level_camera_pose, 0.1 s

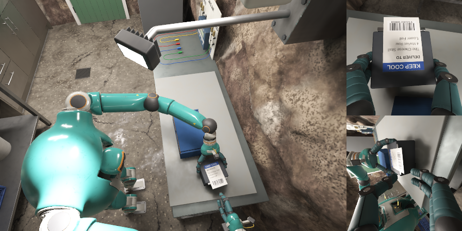R 186 888 93, -20 51 84, 12 86 -49, 28, tips 0 -23 145, 12 22 147, -12 22 147. L 161 928 245, 10 81 -58, -98 -3 -21, 119, tips 0 68 147, 12 -69 146, -12 -67 146. Base. Camera 1005, -3 86 51, 100 3 0
R546722273480551584512586451028t500500500i500500500m500500500 L540732311510581442402497479119t500500500i500500500m500500500 B500500500

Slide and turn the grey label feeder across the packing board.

R546722273480551584511586451028i500501500 L541732311513581443403500477104t500480505i500519503m500518503
